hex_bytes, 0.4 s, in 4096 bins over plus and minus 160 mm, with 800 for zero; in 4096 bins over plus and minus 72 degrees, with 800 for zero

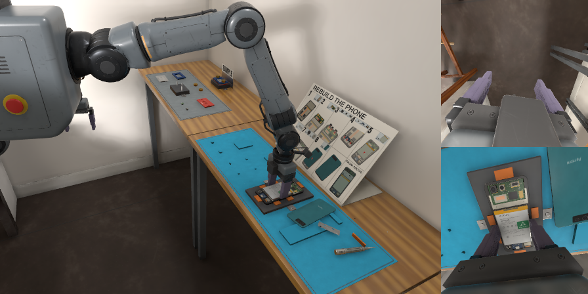R 218 715 844, 0 100 0, 44 0 -90, 63. L -566 682 1167, 0 100 0, 98 0 18, 94. Base. Camera 1572, 2 55 84, 100 -3 0

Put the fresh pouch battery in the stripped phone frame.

7FF80181B8008008005CA800800800800800800000800800800
